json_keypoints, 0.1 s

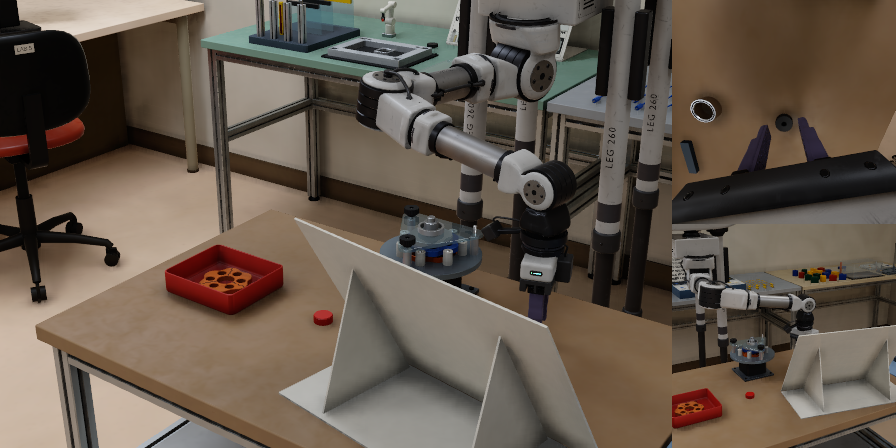R 690 251 818, 0 0 -100, -97 -25 0, 39. Base. Camera 2000 778 1591, -75 -52 -40, -56 83 -1
{"arm": {"points": [690.0, 251.4, 938.4, 718.8, 258.6, 818.4, 661.7, 243.7, 818.3]}, "base": [0.0, 0.0, 0.000]}

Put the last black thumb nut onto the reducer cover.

{"arm": {"points": [690.1, 251.6, 934.3, 718.5, 259.7, 814.4, 661.7, 244.1, 814.3]}, "base": [-0.1, -0.1, 0.000]}
